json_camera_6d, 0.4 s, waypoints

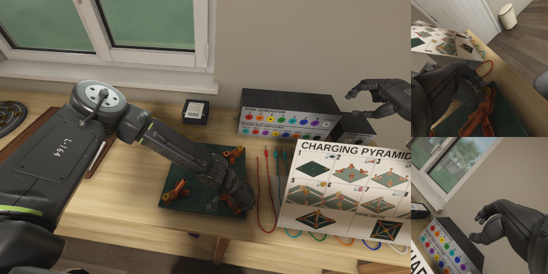R 349 -77 417, -19 5 98, -22 -98 1, 28, tips 13 19 105, 20 59 105, 5 60 105, -8 34 55, -18 33 50. L 113 223 579, 0 67 75, -99 -10 9, 12, tips 8 -28 103, 19 -53 105, 5 -53 105, -8 -35 52, -18 -33 47. Base. Head 8 48. Camera 631, 0 -67 -74
{"right": {"position": [0.349, -0.077, 0.417], "rotation": [-0.957, 0.214, -0.196, -0.220, -0.975, 0.011], "gripper": 0.028, "thumb": [0.013, 0.019, 0.105], "index": [0.020, 0.059, 0.105], "middle": [0.005, 0.060, 0.105], "ring": [-0.008, 0.034, 0.055], "little": [-0.018, 0.033, 0.050]}, "left": {"position": [0.113, 0.223, 0.579], "rotation": [-0.135, 0.739, -0.660, -0.991, -0.101, 0.091], "gripper": 0.012, "thumb": [0.008, -0.028, 0.103], "index": [0.019, -0.053, 0.105], "middle": [0.005, -0.053, 0.105], "ring": [-0.008, -0.035, 0.052], "little": [-0.018, -0.033, 0.047]}, "base": [0.000, 0.000, 0.000], "head": [0.139, 0.837]}

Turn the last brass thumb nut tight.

{"right": {"position": [0.350, -0.077, 0.419], "rotation": [-0.957, 0.214, -0.195, -0.221, -0.975, 0.012], "gripper": 0.028, "thumb": [0.013, 0.019, 0.105], "index": [0.020, 0.059, 0.105], "middle": [0.005, 0.060, 0.105], "ring": [-0.008, 0.034, 0.055], "little": [-0.018, 0.033, 0.050]}, "left": {"position": [0.112, 0.229, 0.587], "rotation": [-0.145, 0.738, -0.659, -0.989, -0.102, 0.103], "gripper": 0.013, "thumb": [0.013, -0.025, 0.104], "index": [0.020, -0.056, 0.105], "middle": [0.005, -0.055, 0.105], "ring": [-0.008, -0.035, 0.053], "little": [-0.017, -0.033, 0.048]}, "base": [0.000, 0.000, 0.000], "head": [0.142, 0.837]}
